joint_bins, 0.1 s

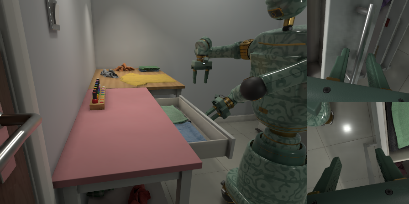R joints 85 64 -63 134 136 -128 24, 397 -260 896, 0 0 -100, 100 0 0, 60. L joints 82 -11 -120 102 65 -132 83, 427 -82 733, 82 0 -57, -57 0 -82, 30. Torso joints 206. Base. Camera 914 760 1132, -21 -92 -32, -98 22 2

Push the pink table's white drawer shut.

128 128 128 128 128 128 128 140 128 128 128 128 128 128 128 52 128 128 128 128
